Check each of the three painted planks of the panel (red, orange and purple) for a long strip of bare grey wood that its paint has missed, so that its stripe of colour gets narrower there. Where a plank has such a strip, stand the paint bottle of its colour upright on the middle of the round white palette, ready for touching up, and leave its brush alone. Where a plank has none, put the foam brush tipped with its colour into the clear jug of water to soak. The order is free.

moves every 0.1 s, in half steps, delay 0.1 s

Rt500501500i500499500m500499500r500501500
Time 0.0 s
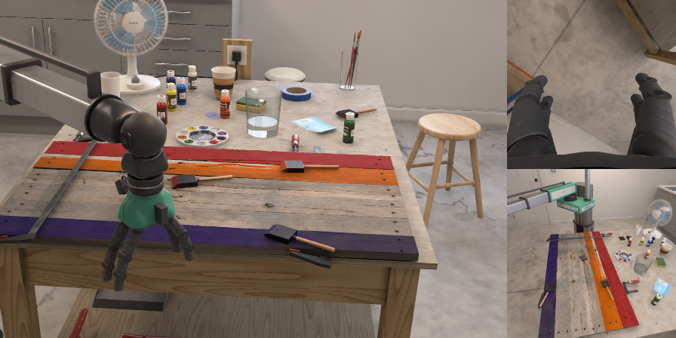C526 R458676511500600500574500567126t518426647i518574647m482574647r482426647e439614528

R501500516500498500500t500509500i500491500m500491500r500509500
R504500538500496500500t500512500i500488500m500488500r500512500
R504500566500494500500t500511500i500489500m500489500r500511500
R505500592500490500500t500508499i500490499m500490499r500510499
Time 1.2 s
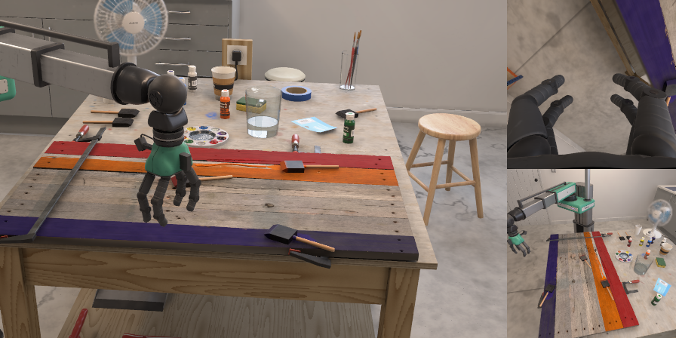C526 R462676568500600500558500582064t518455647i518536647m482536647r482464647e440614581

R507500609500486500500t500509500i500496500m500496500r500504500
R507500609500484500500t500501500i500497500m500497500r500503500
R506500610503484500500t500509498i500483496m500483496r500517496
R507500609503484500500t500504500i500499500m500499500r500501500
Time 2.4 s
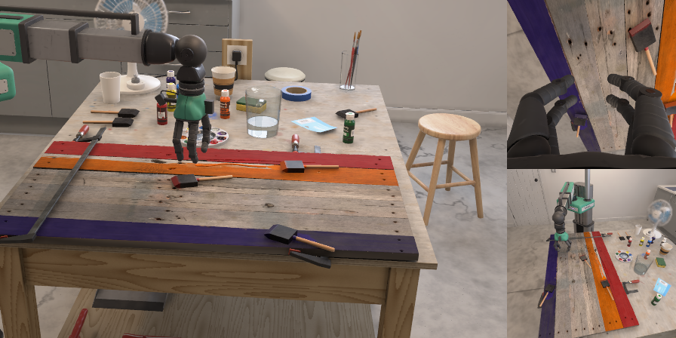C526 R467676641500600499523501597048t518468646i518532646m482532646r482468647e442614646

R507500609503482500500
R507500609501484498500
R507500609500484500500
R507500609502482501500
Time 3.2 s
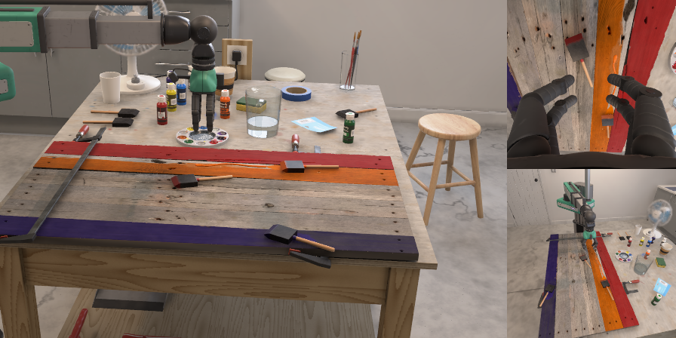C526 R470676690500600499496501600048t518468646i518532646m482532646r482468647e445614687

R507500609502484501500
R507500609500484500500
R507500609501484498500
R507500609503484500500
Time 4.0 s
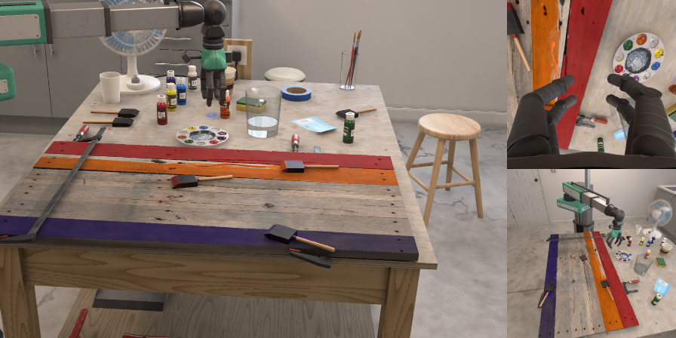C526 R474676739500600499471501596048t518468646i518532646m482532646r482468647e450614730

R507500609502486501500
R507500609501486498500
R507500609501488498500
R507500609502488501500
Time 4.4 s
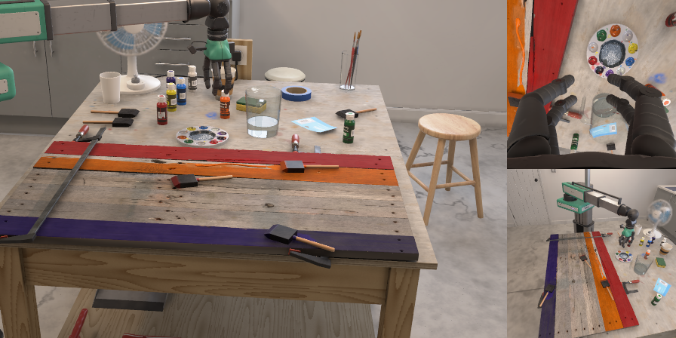C526 R475676764500600500462501592048t518468646i518532646m482532646r482468647e453614752

R507500609502488501500
R507500609500488500500
R507500609500488500500
R507500609501488498500
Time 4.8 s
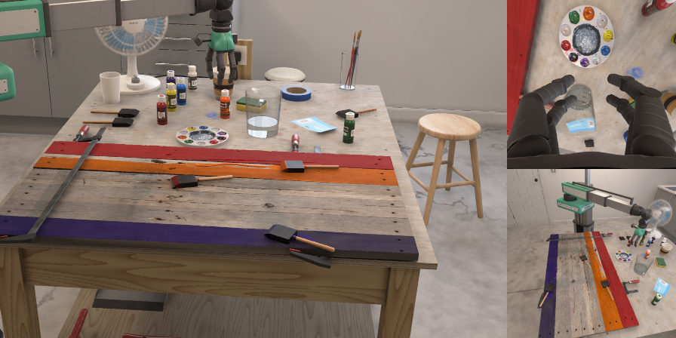C526 R477676788500600499453501588048t518468646i518532646m482532646r482468647e456614775

R505500579503492500500
R503500532
hold
R498500499500500500500
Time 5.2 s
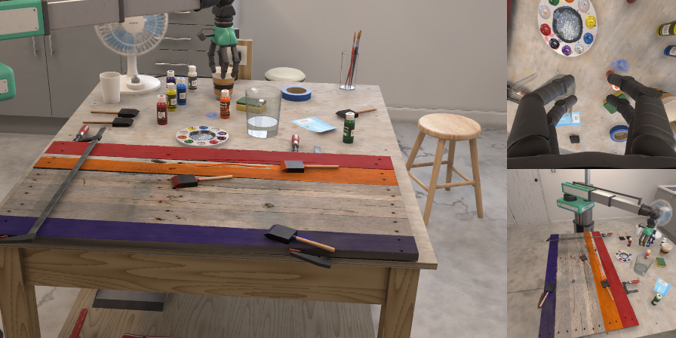C526 R478676798500600500450500587048t518468646i518532646m482532646r482468647e458614784

hold
R502500530500496500500
R506500575500492500500
R508500594500492500500
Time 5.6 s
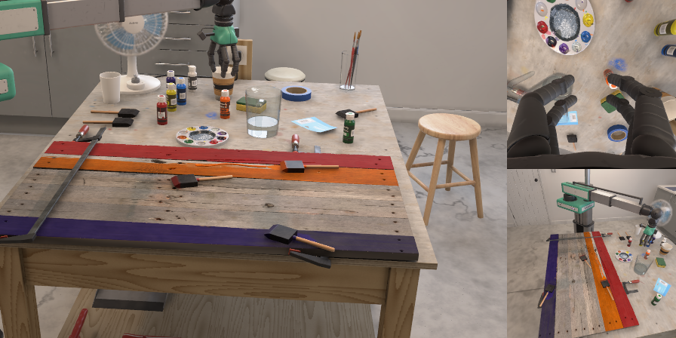C526 R478675806500600500448500585048t518468646i518532646m482532646r482468647e458614791

R507500583500492500500
R503500555
R500500530
R501500511
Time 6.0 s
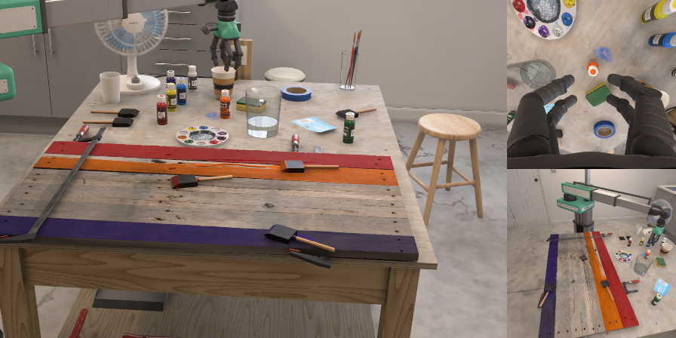C526 R479676819500600500445500583048t518468646i518532646m482532646r482468647e460614804

hold
R500500500
R498500499500498500500
hold
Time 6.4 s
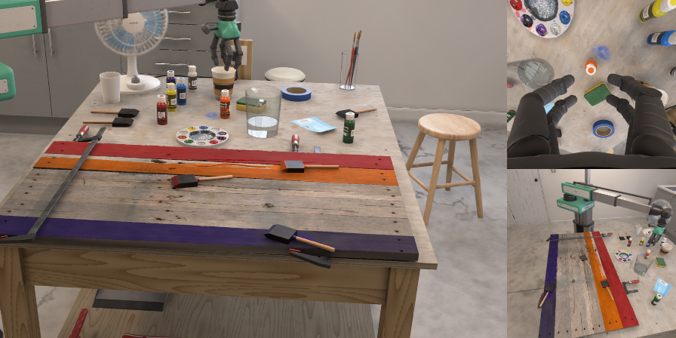C526 R479676820500600500444500583048t518468646i518532646m482532646r482468647e460614804

hold
hold
R500508500e500508500
R500520500e500520500
R502534501e500534500
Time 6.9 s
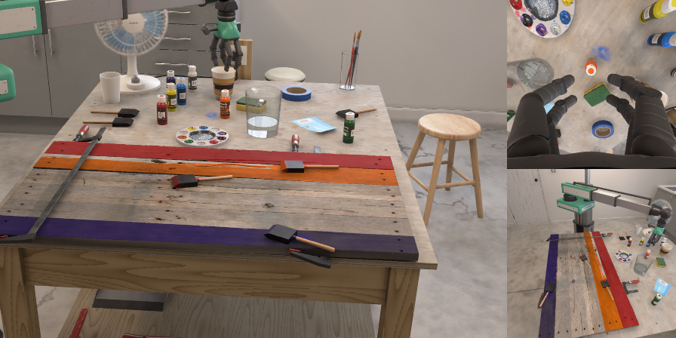C526 R479678820500600500444500583048t518468646i518532646m482532646r482468647e460616804

R502544501e500540500
R500554500e500544500
R500556500e498544499
R500556500e500542500
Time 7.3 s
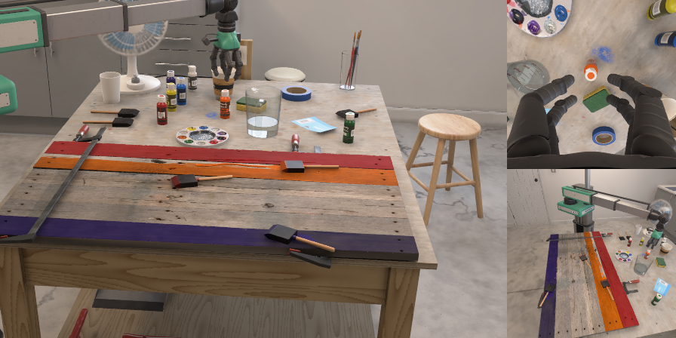C526 R479687820500600500444500583048t518468646i518532646m482532646r482468647e460626804

R500554500e500542500
R500556500e500542500
R500556500e500542500
R500558500e500542500
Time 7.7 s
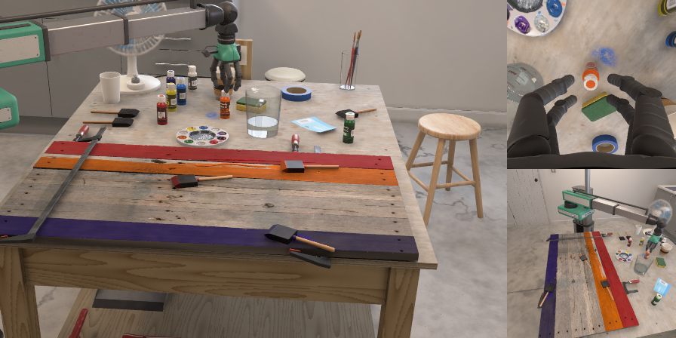C526 R479697820500600500444500583048t518468646i518532646m482532646r482468647e460636804

R500556500e500542500
R500556500e500542500
R500556500e500542500
R500552500e500542500
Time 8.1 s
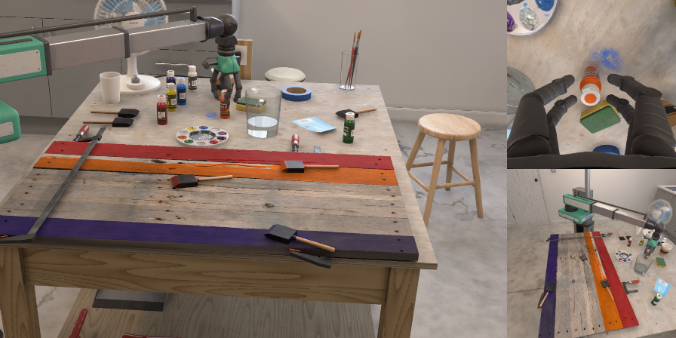C526 R479707820500600500444500583048t518468646i518532646m482532646r482468647e460646804

R500544500e500542500
R500528500e500528500
R500510500e500510500
hold
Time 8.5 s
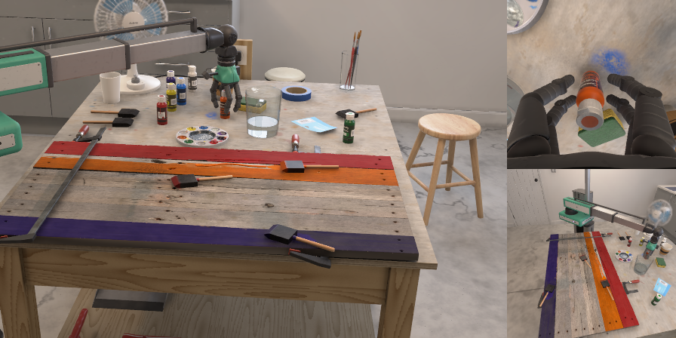C526 R479714820500600500444500583048t518468646i518532646m482532646r482468647e460652804

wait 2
Rt500505500i500495500m500495500r500505500
Rt500512500i500488500m500488500r500512500
Rt500512500r500512500
Rt500512500i500488500m500488500r500513500
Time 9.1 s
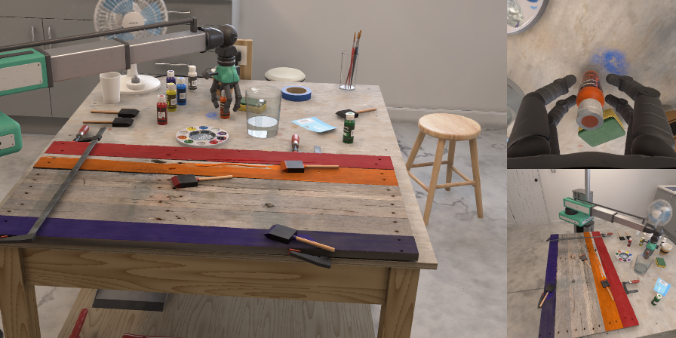C526 R479713820500600500444500583033t518475646i518525646m482525646r482475647e460652804

Rt500508500i500492500m500492500
Rt500505498i500493498m500493498r500508497
Rt500510496i500484494m500485494r500516493
Rt500509496i500486494m500488495r500513494
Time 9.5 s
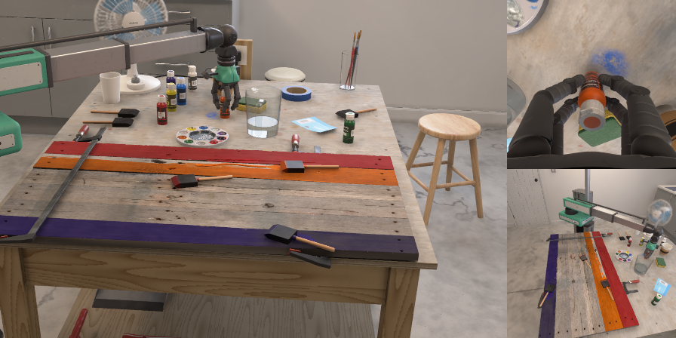C526 R479713820500600500444500583016t518484646i518517646m482515645r482486645e460652804

Rt500507498i500490497m500493498r500507498
Rt500509497i500487495r500505499
Rt500511496i500485494m500493498r500507498
Ri500483493m500491496r500509496
